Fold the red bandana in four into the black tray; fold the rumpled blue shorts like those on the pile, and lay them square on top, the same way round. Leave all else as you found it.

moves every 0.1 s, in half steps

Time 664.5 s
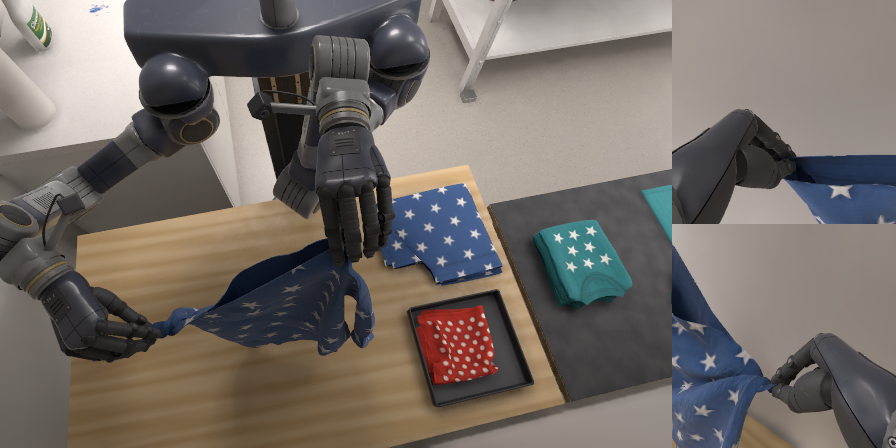C567 R434651274560578483539452422000t515541625i522552626m509553627r487547622l472549609e368683348 L505608290512564425503576565000t515458624i522449626m504453625r487453622l472451610e488669345

R519534504522494485500e511522497 L484478500496490495500
R523532504523496483500e514524496 L482478499496490495500
R523530504523498483500e513524498 L483480497496490495500
R523530504522498485500e513524498 L485480498496492495500
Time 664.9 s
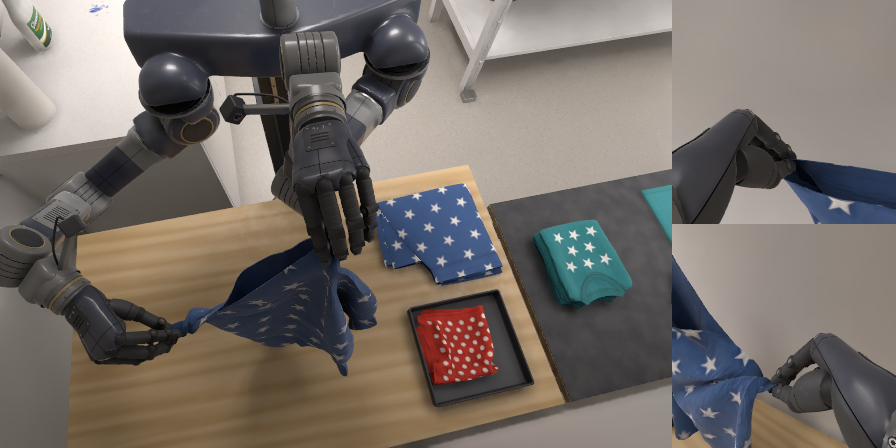C567 R440659275571570500536463414000t515541625i522552626m509553627r487547622l472549609e370688348 L501603289521561424500578563000t515458624i522449626m504453625r487453622l472451610e488668345

R525528505520498484500e514526499 L484482500495492497500
R528526504521498482500e514524499 L482484499497492498500
R527524506521498482500 L482486499497492496500
R528524507521500482500 L485484498497492496500
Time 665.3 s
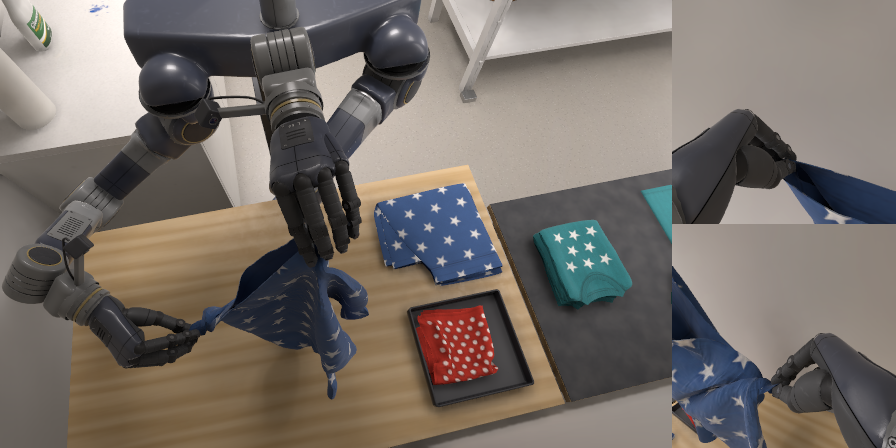C567 R445665276580559511533473410000t515541625i522552626m509553627r487547622l472549609e373693348 L497600288528559424499579561000t515458624i522449626m504453625r487453622l472451610e487666346

R530524508521500482500 L485484498496492495500
R532522509521500482500 L485486498495492497500
R533520507521502482500 L484488500497492498500
R535520508521502482500 L484488500497492496500
